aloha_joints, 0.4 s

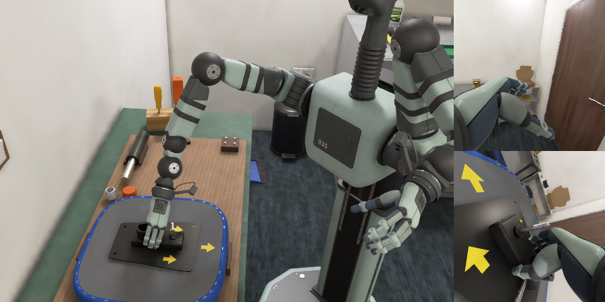R joints 118 18 5 93 -21 5 -72, 593 -194 95, 28 -11 -95, 59 80 7, 46, tips 12 10 105, 18 68 105, 4 68 105, -10 68 102. L joints 170 -18 -66 144 -69 18 30, 434 310 469, 75 -47 -47, -61 -76 -23, 81, tips 13 10 103, 18 -89 104, 3 -89 105, -11 -90 102. Torso joints 762. Base. Camera 944 594 992, -49 -65 -58, -81 59 2
[2.970, -0.309, -1.156, 2.517, -1.206, 0.320, 0.528, 1.00, 0.013, 0.010, 0.103, 0.018, -0.089, 0.104, 0.003, -0.089, 0.105, -0.011, -0.090, 0.102, 2.060, 0.312, 0.082, 1.619, -0.361, 0.090, -1.262, 0.57, 0.012, 0.010, 0.105, 0.018, 0.068, 0.105, 0.004, 0.068, 0.105, -0.010, 0.068, 0.102, 0.762, 0.000, 0.000, 0.000]

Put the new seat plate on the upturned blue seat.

[2.970, -0.307, -1.156, 2.518, -1.206, 0.321, 0.527, 1.00, 0.013, 0.010, 0.103, 0.018, -0.089, 0.104, 0.003, -0.089, 0.105, -0.011, -0.090, 0.102, 2.051, 0.309, 0.083, 1.611, -0.362, 0.091, -1.261, 0.41, 0.012, 0.015, 0.104, 0.018, 0.065, 0.105, 0.004, 0.066, 0.105, -0.010, 0.068, 0.102, 0.762, 0.000, 0.000, 0.000]
